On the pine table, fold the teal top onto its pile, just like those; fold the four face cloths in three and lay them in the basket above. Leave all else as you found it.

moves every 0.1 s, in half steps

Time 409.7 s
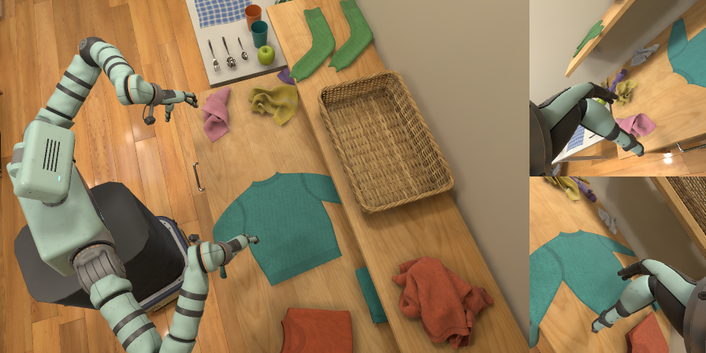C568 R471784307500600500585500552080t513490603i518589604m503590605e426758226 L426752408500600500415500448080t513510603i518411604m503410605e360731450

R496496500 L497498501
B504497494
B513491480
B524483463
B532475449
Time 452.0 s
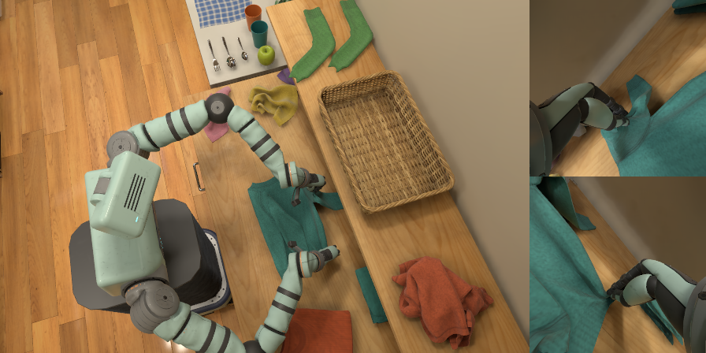C568 R543824308515599506591484537000t510538603i518538604m503543607e479788232 L531810362500600500404500470000t512469605i518458606m504459605e457741403

R488494497505500489500 L462484487500498500500
R486492496505500489500 L460486486499496502500
R486494496504500486500 L458490485
R486494496504500486500 L458492485500496500500
R486496498505500489500 L458494485
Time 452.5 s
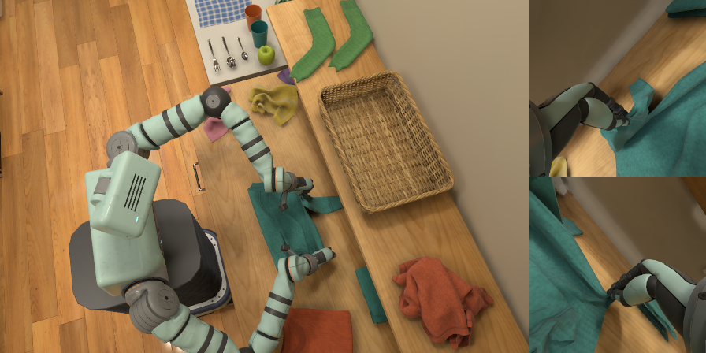C568 R540823307526596510589472536000t510538603i518538604m503543607e475791227 L521808358501600500405501467000t512469605i518458606m504459605e455735405

R486498498505500489500 L460500486500496500500
R486498496505500489500 L463508485
R486498496505500489500 L463514485499496502500
R486498496503500488500 L465518486
R486500496503500488500 L468518488500498500500
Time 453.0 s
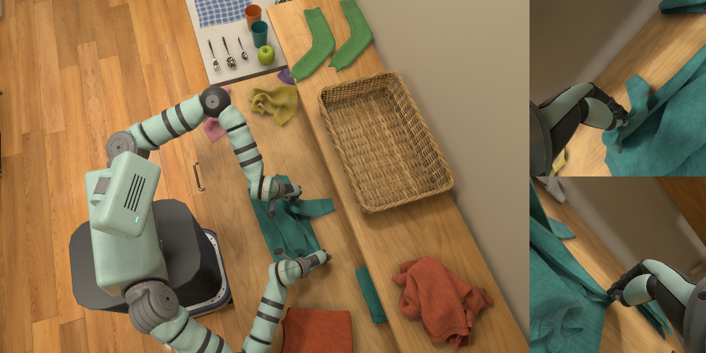C568 R537823306536592514585461535000t510538603i518538604m503543607e471795224 L511812354500600500407500465000t512469605i518458606m504459605e454734404

R487500499504500491500 L471520491500498500500
R487500499504500491500 L473520492499496502500
R488502497504500491500 L475522493
R490502498504500491500 L477522492
R490504498503500493500 L481522493e508512488
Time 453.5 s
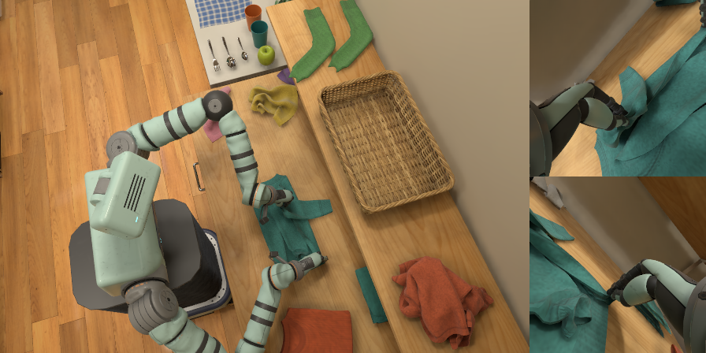C568 R535824305543588518582453533000t510538603i518537604m503543607e466799222 L505818352500600500407500463000t512469605i518458606m504459605e456736402

R490506498503500493500e491508496 L483522494
R491506496502500492500 L486522496
R492506498501500494500 L488520497
R494504499502500496500
L497500501
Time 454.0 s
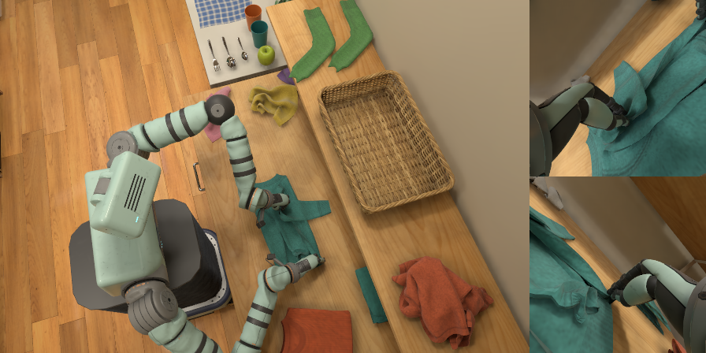C568 R533826304548586520579448532000t510538603i518537604m503543607e463801220 L503823351500600500407499463000t512469605i518458606m504459605e457739401

hold
hold
R496494500t508534477 L497496501501498498500t507457473
R494492499t506524486i498486491m501490492 L495494502t505468483i497519490m500505495
R492492498t504501498i500506500m500507498 L496494500500500500500t502494496i500496500m500490500
R491490500t503482502i501522503m500515499 L496494500t501513499i500482500m500482500
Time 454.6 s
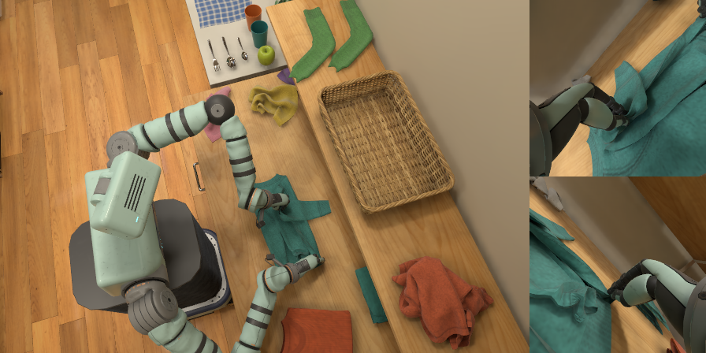C568 R533826304548586520579448532000t510539602i518540604m504546607e463801220 L502823351500600500407500462000t512468605i519456606m503456604e457739400

R491490500t503477502i500523501m500515498 L496494500t500517499i499480499m500483500
R492490498t504476502i499521499m500512498 Lt500518500i499482498m500486500
R492490498t501490500i499507499m500505499 L496494500t500508500i499493499m500494500
R491490500t500498500i500501500m500501500 L496492500i500499500
R491490500t500502501i500498501 Li500501501m500500501
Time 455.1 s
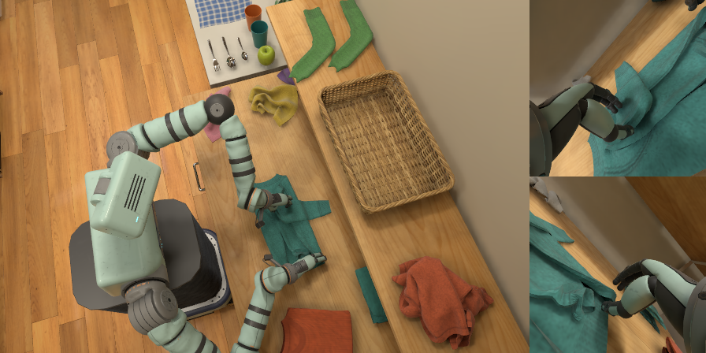C568 R531824304548586520579448532033t513516604i517563605m503561605e462800219 L502822350500600500407500462035t513485604i517437605m503437605e457738400

R492492498t500502500 L495494502
R496494500i500499500
hold
hold
R497496501
R496492500499500502500 L499494502
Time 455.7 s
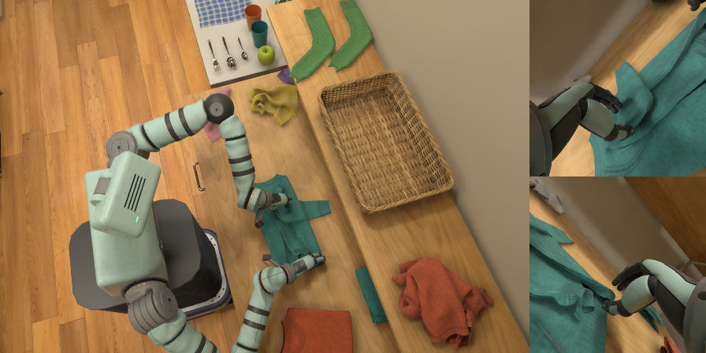C568 R530823304548586520579448532030t513518604i518561605m503561605e462800218 L502822350500600500407500462035t513485604i518437605m503437606e457737401

R493478497497498507500 L504478502500502500500
R490462493493494515500 L508462502500504500500
R486452487491492520500 L515456505500506500500
R482450481490492522500 L524458505500506500500
R477450474490490522500 L535470505500508500500
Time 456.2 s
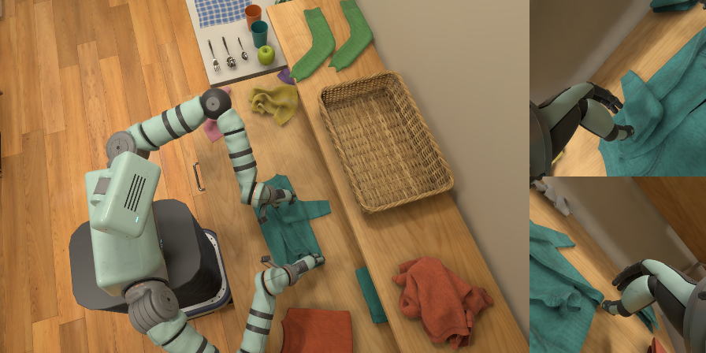C568 R527814300534593516584462539030t513518604i518561605m503561605e467788214 L506813351500600500406500466035t513485604i518437605m503437606e455733402

R475452464489488519500 L549482507501512498500
R473456453489486519500e491406456 L569490508501514498500
R470460445489484519500 L583492507498516499500
R470462445489486519500 L584494504498518499500
R471466447489486519500 L579498505501518498500
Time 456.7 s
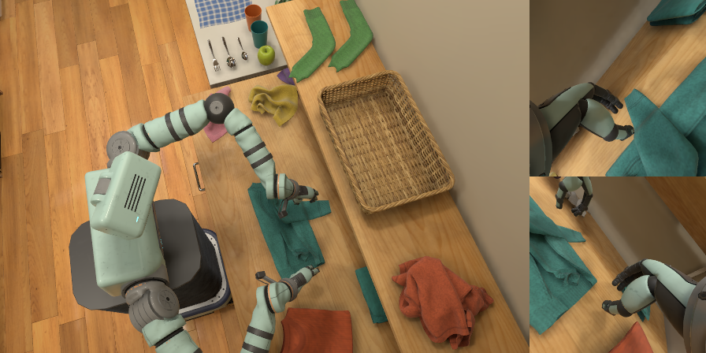C568 R520805288517598510583480552030t513518604i518561605m503561605e462764202 L523811352499600500403499477035t513485604i518437605m503437606e457740401

R475472453488488517500 L568512505499516497500
R502496501500500500500 L470492499498494499500
R503496499
hold
hold
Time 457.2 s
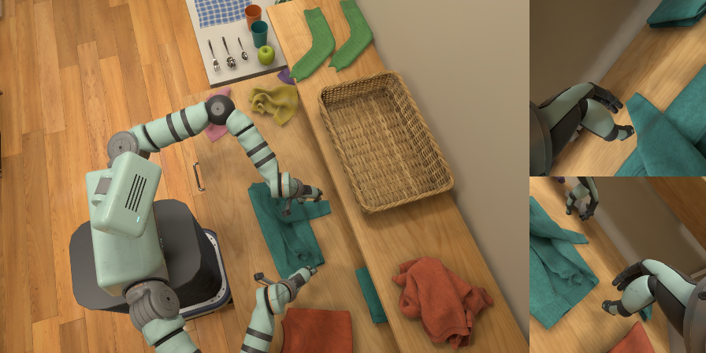C568 R518803288514598512583482553030t513518604i518561605m503561605e462764202 L527811353499600500402499480034t513484604i518437605m503437606e457741401

R505500494
R497496501500500500500
hold
hold
hold
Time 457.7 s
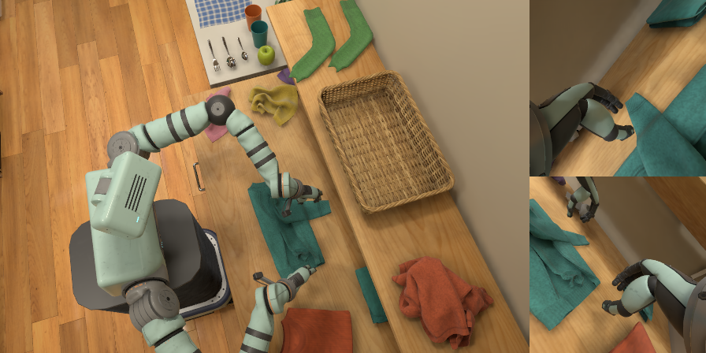C568 R518803289514598512583482553030t513518604i518561605m503561605e462764202 L526811352499600500402499480034t513484604i518437605m503437606e457741401

hold
hold
R497496501
Re503518503
hold
Re501520503
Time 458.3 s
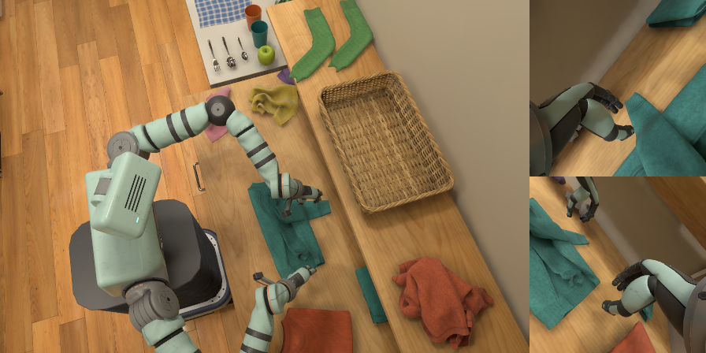C568 R518803289514598512583482553030t513518604i518561605m503561605e462766202 L526811352499600500402499480034t513484604i518437605m503437606e457741401

hold
hold
hold
hold
R497496501e502518505
Re498550508
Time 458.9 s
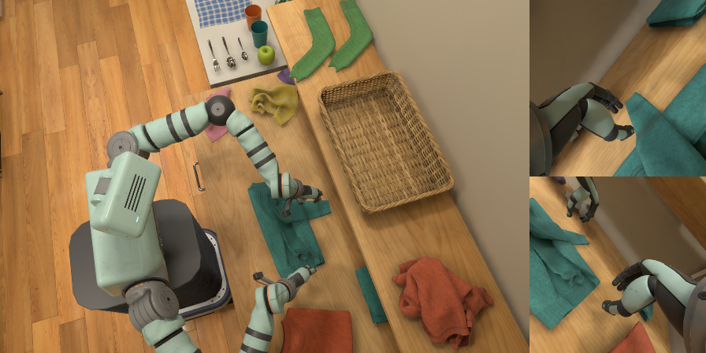C568 R518803289514598512583482553030t513518604i518561605m503561605e462769203 L526811352499600500402499480034t513484604i518437605m503437606e457741401

Re497574516
Re495586524
Re494590532
Re492590541
Re495566535
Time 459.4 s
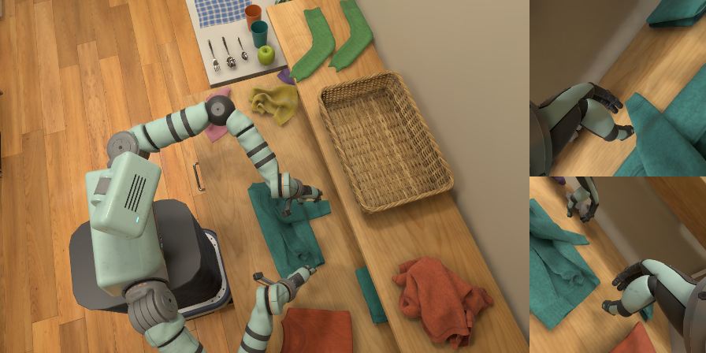C568 R518803289514598512583482553030t513518604i518561605m503561605e460791209 L526811352499600500402499480034t513484604i518437605m503437606e457741401

hold
hold
hold
R516500514497502501500t500504500i500496500m500496500 L506496501500502500500
R534504527496506505500 L516498503500504500500
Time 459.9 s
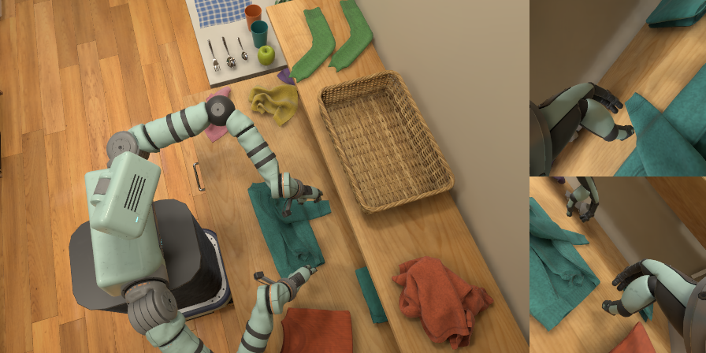C568 R519804290513598511583483553028t513519604i518560605m503560605e461794213 L527811352499600500402499480034t513484604i518437605m503437606e457741401

R540508532495506506500i500495500m500496500 L522500506500504500500
R540510532494506504500t499503500i500495500m500496500 L522502504501504498500
R540510532494508504500t499503500i500495500m500496500 L522502501501504498500
R539512531496508505500t500503500i500495500m500496500 L521502503500506500500
R536514527496508505500t500503500i500495500m500496500 L519506502
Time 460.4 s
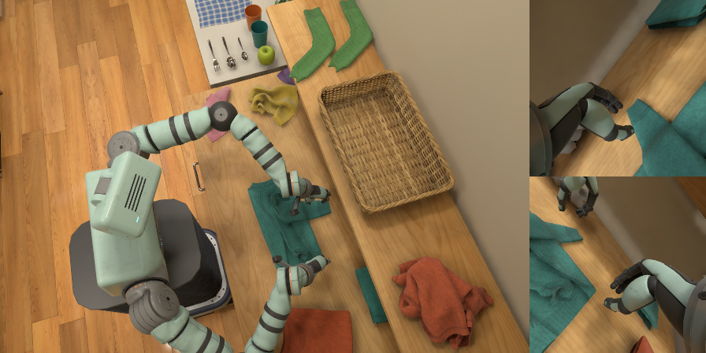C568 R530807297509599506587490548017t512523604i518553605m504554605e472794225 L533812353499600500401499484034t513484604i518437605m503437606e459745398

R534516527496508505500t500503500i500495500m500496500 L517508501499504497500
R528520526496506505500t500503500i500495500m500496500 L516508503501504498500
R522524523496506505500t500504500i500495500m500495500 L514512504500504500500
R519528520498508504500t500504500i500495500m500495500 L512518503500504500500
R516534518498508504500t500504500i500495500m500495500 L510520502499504497500
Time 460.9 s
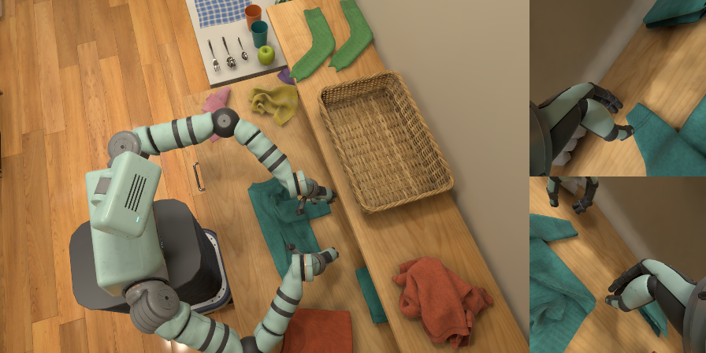C568 R539815304503600501591497542004t513529604i518545606m504546605e477795235 L539817353498600500401499488034t513484604i518437605m503437606e460750396

R512536517498508504500t500504500m500495500 L507524499498504499500
R509534515498506504500t500504500 L506526501500504500500
R501526507t500504500 L504522502
R495518502500502500500t500504500 L499520502
R486512496t500502500 L497518501
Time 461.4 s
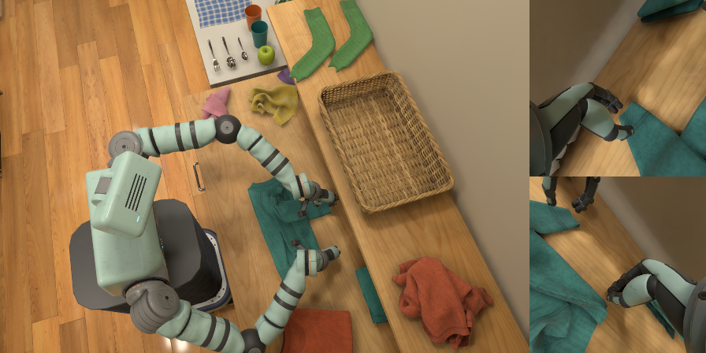C568 R541824307500600500593500538000t513533605i518543606m504542605e477799239 L541824353499600500400499491034t513484604i518437605m503437606e461756393

R477510494t501511496i499492497m500496498 L497518501
R475506493t502516493i499488495m500495497 L497512501
R475504493t501507497i500493497m500497499 L497508501
R477500494t503518492i498485493m501494497e489512495 L497506501
R478498494t505531482i495477487m501489494
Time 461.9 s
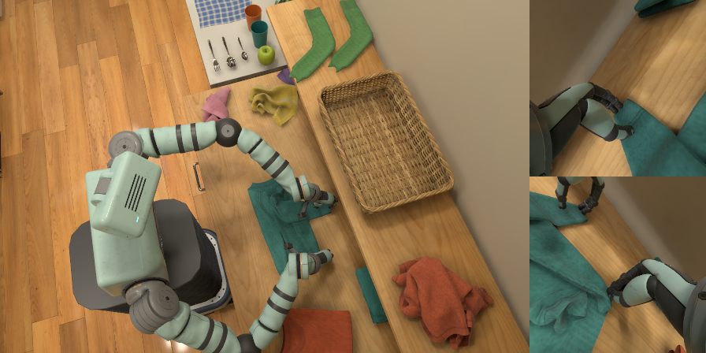C568 R535827305500600500593500537000t512536604i519540605m503539604e473801236 L541828353499600500400499491034t513484604i518437605m503437606e461759392

R478498494t507536476i495473483m501487492 L497500503
R479498493 L497500503
R481496493t507533477m501487492 L496502500
R481496493
R481498493
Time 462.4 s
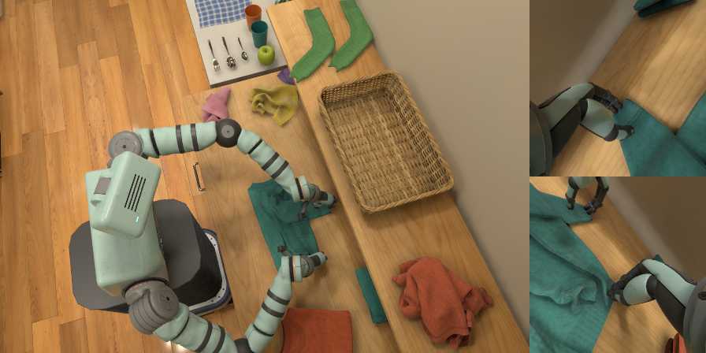C568 R530827303500600500593500538000t511540602i518536603m503539604e471803232 L541829353499600500400499491034t513484604i517437605m503437605e461760392

R483498494 L497502503
R485496495
R485496495
Li501500500
hold
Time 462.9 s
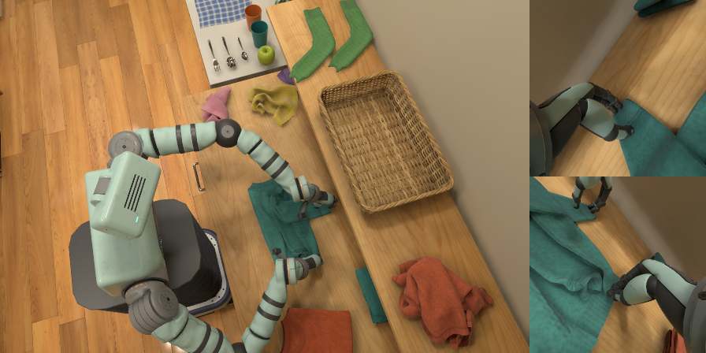C568 R527827301500600500593500538000t511540602i518536603m503539604e469803230 L541829353499600500400499491034t513484604i518437605m503437605e461760392

hold
hold
hold
R496486500 L496502500i500501500m500501500
R494474499t506528482i497481488m501489494 L493502501t500496500i500505500m500505500
R495468497t506524486i497483490m501490495
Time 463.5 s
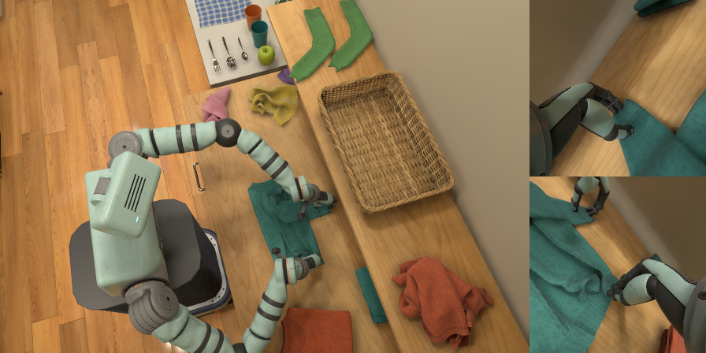C568 R526825301500600500593500538000t511540602i518536603m503539604e469802230 L541829353499600500400500491032t513484604i518438605m504439605e461760393

R495468496t505522488i497485491m501491495 L493502501t500496500i500505500m500505500
R494470495t505520490i498486492m501492496 L491502500t500496500i500505500m500505500
R490472493t504519491i498487493 Li500505500m500505500
R490472489498498499500t502499501i500503501m500502500 L493502501t500496500i500505500m500505500
R487474485501498498500t501496501i501505502m501504501 L491502500t500496500i500505500m500505500
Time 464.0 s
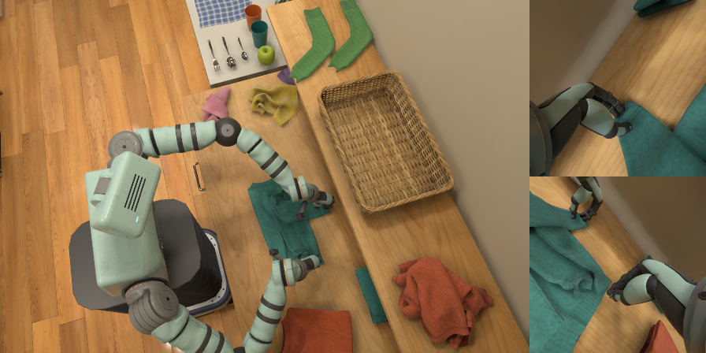C568 R524817298501600500592500538000t510539603i518540605m502540605e471798227 L540829353499600500400499491018t513478604i518446605m504448605e461759393

R485476480501496498500 Lt500496500i500505500m500504500
R484476477502496496500t501499500i501500500m500501500 L493502501t500496500i500505500m500504500
R484478473502494496500t501501499i500498499m500499499 L491502500t500496500i500505500m500504500
R483478470502494496500 Lt500496500i500505500m500504500
R481482469502494496500i500499500 Lt500496500i500505500m500504500
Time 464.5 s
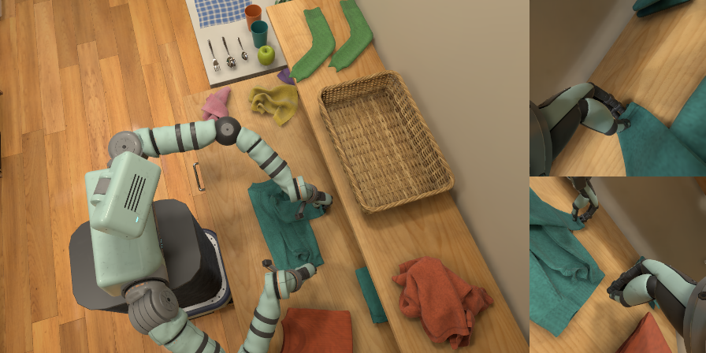C568 R521812292504600502591496542000t511538603i519541605m503541605e467795219 L540829353499600500400499491007t513473604i518453605m504453605e460759394

R479486468503492495500 Lt500495500i500506500m500505500
R480488467503492495500 Lt500495500i500506499m500505500
R480490467502492496500t500500499m500500501 Lt500495500i500506498m500505500
R481494469502492496500 Lt500494500i500505498m500505500
R484496473502494496500i500499500e468506479 Lt500496499i499502500m500501500
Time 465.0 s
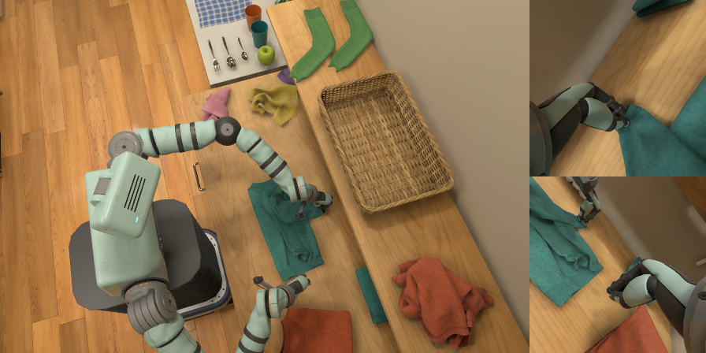C568 R515810282508600505587490549000t511538602i519541605m503541606e457793209 L539829353499600500400499491000t513470606i519458605m504459606e460759394

R490496484 Lt501488496i498507498m500503498
R497496497499498497500 Lt501481492i498512495m500506496
Lt502477490i498515493m501508496
R499498502500500500500
R497498501 Lt502477491
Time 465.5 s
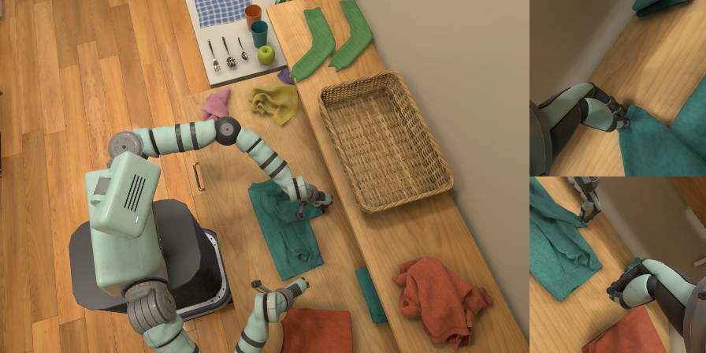C568 R515810280509599505586489550000t511537602i519540605m503541606e454794207 L539829353499600500400499491000t513470605i519458605m506460605e460759394

hold
L496500500
Rt499500500m500500499 L493486497500506500500m498507496e500488500
L489472491500510500500
L486460487500512500500
L483458488500516500500
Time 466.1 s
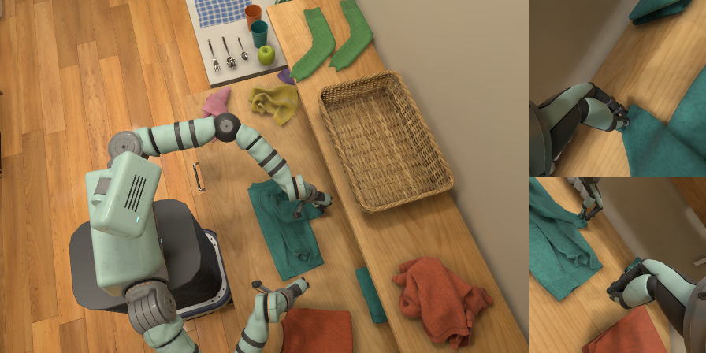C568 R515810280509599505586489550000t511537602i519540605m503541605e454794207 L538825351499600501400499497000t513469605i519458605m503460605e460755395

L482456487498516499500
L479458484500518500500
L478458481500520500500
L476458480500520500500
R497496501 L472456479500522500500
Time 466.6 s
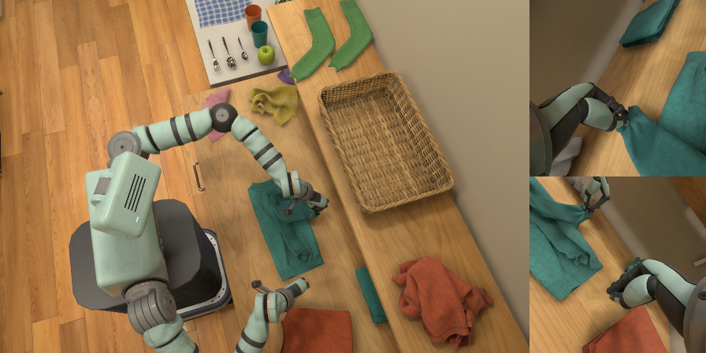C568 R515810280509599505586489550000t511537602i519540605m503541605e454794207 L533814346500600501401499515000t513469605i519458605m503460605e459748400

L467454476499526502500
L462454474499526502500
Ri501501500 L459454470500528500500
L457458469500530500500e494478508
L457462469499530502500e495482506
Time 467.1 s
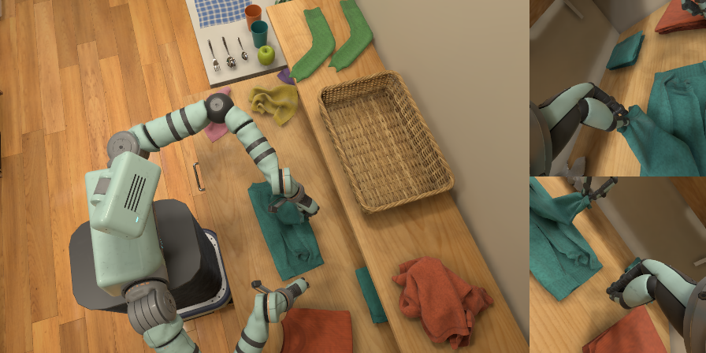C568 R515809280509599505586489550000t511537602i520539605m503541605e454794207 L523802338500600501408499540000t513469605i519458606m503461605e456741404

L460472468499530502500e495492506
L462482467499530502500
L462494467499532502500
L463500465500532500500
L466502464500532500500
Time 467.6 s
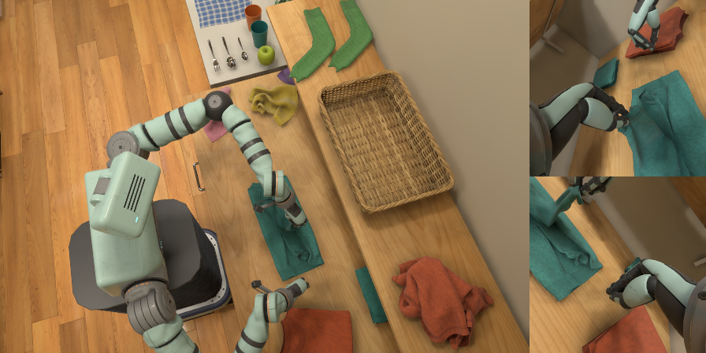C568 R515809280509599505586489550000t511537602i520539604m503541605e454794207 L513798329500600501424499565000t513469605i519458606m503461605e456741405

L472504465500532500500
L482504467498530499500
L491506472497526501500
L498518471499524502500
L506530472500524500500
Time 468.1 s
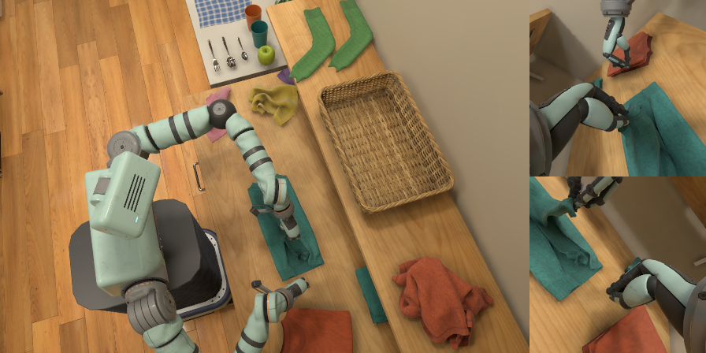C568 R515809280509599505586489550000t511537602i520539604m503541605e454794207 L509801320499600501444499583000t513469605i519458606m503461605e458748401

L511540472500522500500
L512546475500518500500
L510546478501514498500
L509542480499512497500
L508538484498508499500
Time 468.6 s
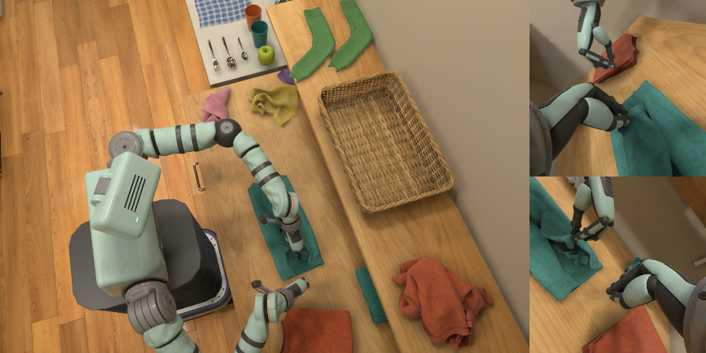C568 R515809280509599505586489550000t511537602i520539605m503541605e454794207 L513814312500600501459499591000t514469605i519458606m503461605e461760391

Rm500500501 L506536487500506500500
L507534490
L505530494
L502516496
hold
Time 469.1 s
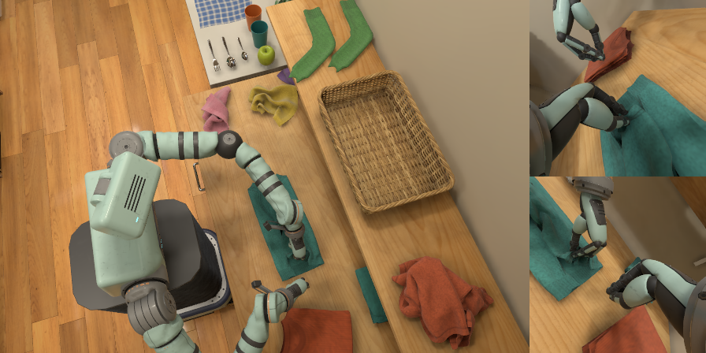C568 R515810280509599505586489550000t510537602i520539605m503542606e454794207 L515823310499600501462498592000t514469605i519458606m503461605e461767386

hold
hold
L493500497
Rm500500499 L491504491
L490506489500502500500
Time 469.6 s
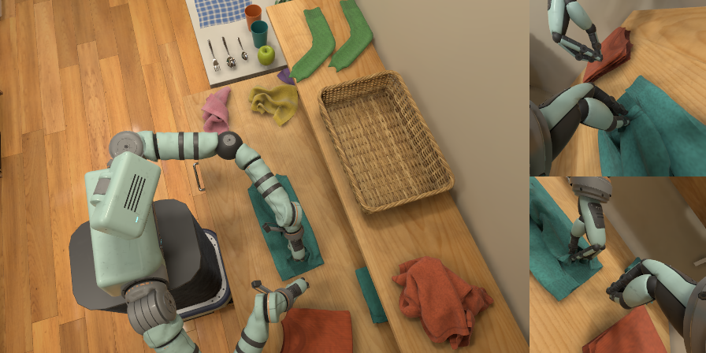C568 R515809280509599505586489550000t511537602i520539605m503542605e454794207 L514824308499600501462499592000t514469605i519458606m503461605e461767385

L492504490
L494502495
hold
Rm500499500
hold
Li497514494m501505497
L498494499t501486495i498506497m500498499
